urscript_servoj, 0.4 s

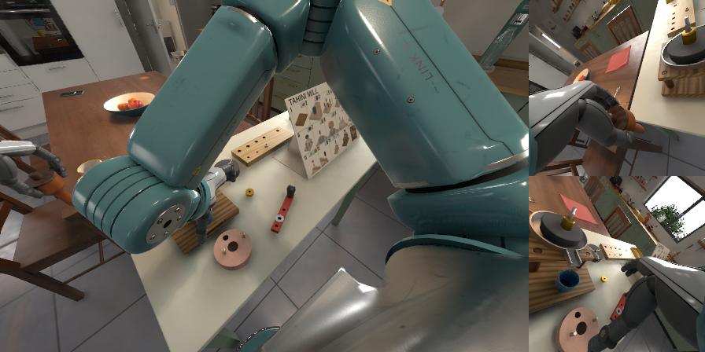R joints 136 7 -113 125 -85 97 -24, 401 -95 177, 6 -9 -99, 66 -74 10, 96, tips 15 -27 114, 21 121 115, 4 121 116. L joints 92 31 -61 65 76 -72 -6, 681 197 193, 0 0 -100, -82 57 0, 46, tips 17 -14 125, 22 -74 125, 4 -75 125. Torso joints 238. Base. Camera 163 -48 493, 57 -41 -71, -59 -81 0
servoj([2.3783, 0.1183, -1.9783, 2.1779, -1.4919, 1.6851, -0.4177]) # right
rq_move(0) # right
set_thumb([0.015, -0.027, 0.114]) # right
set_index([0.021, 0.121, 0.115]) # right
set_middle([0.004, 0.121, 0.116]) # right
servoj([1.6120, 0.5433, -1.0715, 1.1322, 1.3276, -1.2504, -0.0996]) # left
rq_move(134) # left
set_thumb([0.017, -0.014, 0.125]) # left
set_index([0.022, -0.074, 0.125]) # left
set_middle([0.004, -0.075, 0.125]) # left
set_torso([0.238])
set_base([0.000, 0.000, 0.0000])

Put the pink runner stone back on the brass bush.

servoj([2.1757, -0.0275, -2.1270, 2.1459, -1.5482, 1.6464, -0.0741]) # right
set_thumb([0.016, -0.027, 0.114]) # right
servoj([1.6125, 0.5444, -1.0709, 1.1343, 1.3281, -1.2512, -0.0986]) # left
rq_move(173) # left
set_thumb([0.018, -0.042, 0.119]) # left
set_index([0.020, -0.057, 0.121]) # left
set_middle([0.004, -0.066, 0.123]) # left
